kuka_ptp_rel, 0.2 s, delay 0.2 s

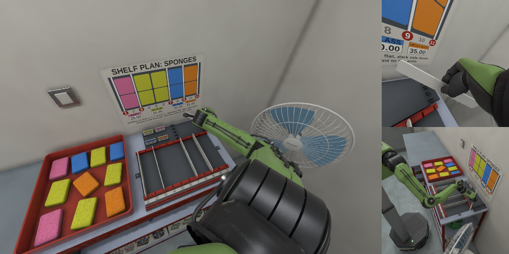R joints 1 51 90 -73 86, 466 -593 119, 21 -22 -95, 22 -94 27, 0, tips 15 41 124, 23 54 125, 6 56 124, -11 43 56. Torso joints 814. Base. Head -49 46. Camera 104 -61 716, 46 -52 -72, -75 -66 0

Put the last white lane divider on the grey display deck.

PTP_REL {A1 -0.92, A2 -0.34, A3 2.52, A4 -8.04, A5 5.85}
